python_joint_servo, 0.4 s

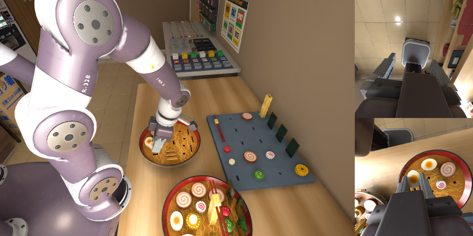R joints 40 0 23 125 18 49 -153, 255 -284 119, -5 34 -94, 99 17 1, 32. L joints -21 6 28 116 0 30 21, 341 78 78, 0 0 -100, 0 -100 0, 94. Torso joints 624. Base. Camera -128 -409 594, 74 9 -67, 9 -100 -3
right.servo_j([0.691, -0.004, 0.397, 2.184, 0.310, 0.850, -2.673])
right.gripper.move(0.032)
left.servo_j([-0.375, 0.109, 0.484, 2.018, 0.001, 0.530, 0.374])
left.gripper.move(0.094)
torso.move(0.624)
base.move(0.000, 0.000, 0.000)

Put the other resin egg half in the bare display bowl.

right.servo_j([0.683, 0.019, 0.413, 2.195, 0.323, 0.809, -2.702])
right.gripper.move(0.023)
left.servo_j([-0.374, 0.106, 0.482, 2.019, 0.002, 0.533, 0.372])
torso.move(0.623)
